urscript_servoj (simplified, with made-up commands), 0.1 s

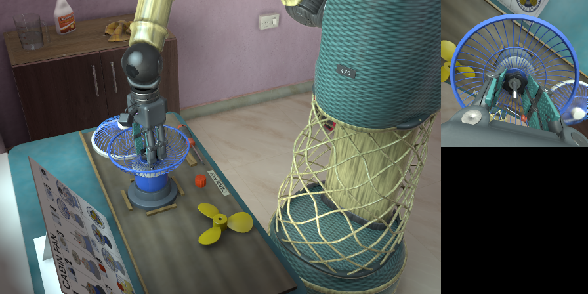R joints 137 18 21 98 -37 -49 37, 776 -197 154, 0 1 -100, -12 -99 -1, 42. Torso joints 556. Camera 1384 551 864, -61 -53 -59, -66 75 2
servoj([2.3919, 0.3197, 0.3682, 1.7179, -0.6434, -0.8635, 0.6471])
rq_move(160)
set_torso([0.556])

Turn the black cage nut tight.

servoj([2.4167, 0.2178, 0.2667, 1.7078, -0.4848, -0.8181, 1.0649])
rq_move(182)
